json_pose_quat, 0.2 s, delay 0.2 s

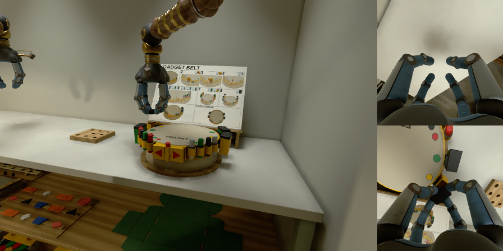R 611 -261 160, -2 -3 -100, 52 85 -4, 26, tips 0 -21 179, 33 0 178, 0 25 178, -35 1 178. L 640 518 216, 0 0 -100, 0 -100 0, 50, tips 0 35 179, 34 0 178, 0 -35 179, -35 0 179. Base. Camera -139 -578 303, 95 21 -25, 23 -97 4
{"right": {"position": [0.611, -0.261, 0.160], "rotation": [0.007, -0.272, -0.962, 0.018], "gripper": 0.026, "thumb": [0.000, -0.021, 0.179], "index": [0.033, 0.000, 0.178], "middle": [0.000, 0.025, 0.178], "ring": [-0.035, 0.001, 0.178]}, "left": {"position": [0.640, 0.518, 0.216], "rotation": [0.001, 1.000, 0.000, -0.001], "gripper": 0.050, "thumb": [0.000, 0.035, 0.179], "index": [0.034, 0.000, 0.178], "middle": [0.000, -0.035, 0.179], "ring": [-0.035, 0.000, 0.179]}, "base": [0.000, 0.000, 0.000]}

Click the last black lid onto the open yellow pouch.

{"right": {"position": [0.610, -0.263, 0.136], "rotation": [0.009, -0.236, -0.971, 0.022], "gripper": 0.011, "thumb": [0.000, -0.011, 0.174], "index": [0.020, -0.003, 0.173], "middle": [0.000, 0.012, 0.172], "ring": [-0.021, -0.001, 0.173]}, "left": {"position": [0.641, 0.518, 0.216], "index": [0.035, 0.000, 0.178], "middle": [0.000, -0.035, 0.178], "ring": [-0.035, 0.000, 0.178]}}
